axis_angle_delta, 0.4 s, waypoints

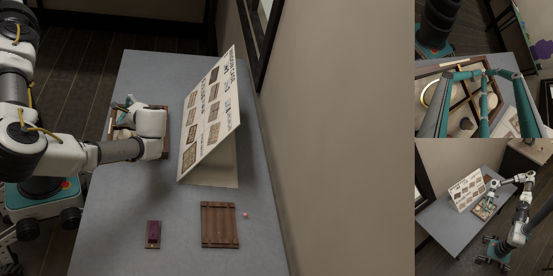R 335 -215 893, -3 84 -55, 89 28 37, 8, tips 0 -11 199, 8 5 199, -10 6 199. Base. Camera 123 -1174 1707, 36 64 -68, 92 -38 12

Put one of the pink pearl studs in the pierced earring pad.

position: 0.0 0.0 -0.4; rotation: 0.73 0.39 -0.56 0.3; gripper: 0.0; thumb: 0.0 0.6 -0.2; index: -0.7 -0.3 -0.3; middle: 0.8 -0.6 -0.4
base: 0.0 0.0 0.0
